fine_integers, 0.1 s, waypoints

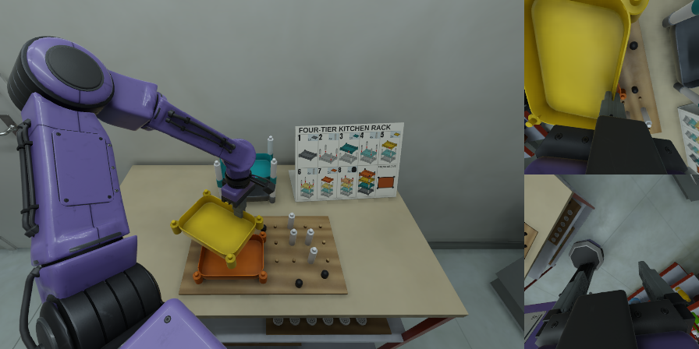R 372 -454 475, 0 0 -100, 0 -100 0, 94. L 413 365 171, -8 -1 -100, 99 11 -8, 2. Base. Head 38 44. Camera 115 50 734, 57 44 -69, 61 -79 0
37233,-45375,47462,-31410,-7,4,9400,41289,36477,17086,-20586,-23035,963,213,0,0,0,6564,7612

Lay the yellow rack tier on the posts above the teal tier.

37237,-45333,47513,-31411,-10,2,9400,41723,36724,20438,-23493,-19800,872,0,108,-5,9,6536,7611
